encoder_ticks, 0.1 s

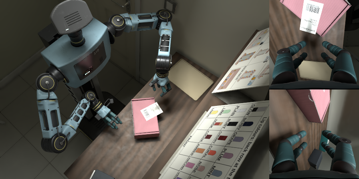R joints 58 41 -121 138 -23 -100 109, 356 -108 940, 87 4 -50, 50 2 87, 40, tips 18 -28 131, 19 29 131, -19 29 131, -19 -28 131. L joints 69 63 -72 123 78 -83 51, 432 194 1016, 15 -14 -98, -98 11 -16, 40, tips 18 28 131, 19 -28 131, -19 -28 131, -19 28 131. Torso joints 773. Base. Camera 713 -340 2151, -31 34 -89, 76 65 -1
2708,2514,670,3623,1786,911,3283,40,18,-28,131,19,29,131,-19,29,131,-19,-28,131,2830,2762,1228,3444,2938,1105,2633,40,18,28,131,19,-28,131,-19,-28,131,-19,28,131,773,0,0,2048

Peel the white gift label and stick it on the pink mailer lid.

2742,2532,701,3636,1861,956,3246,31,18,-23,131,19,24,131,-19,23,131,-19,-23,131,2817,2779,1232,3437,2948,1146,2558,32,18,23,131,19,-24,131,-19,-23,131,-19,22,130,773,0,0,2048
